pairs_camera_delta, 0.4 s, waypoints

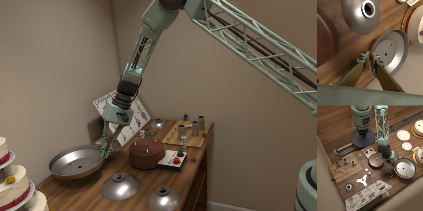R -258 225 1145, -34 93 11, -81 -24 -53, 8. Camera 665, -7 -94 -33

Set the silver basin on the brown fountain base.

position x=+125 y=-87 z=+22 rotation rx=-0.7 ry=-0.1 rz=+0.4 grip=-8
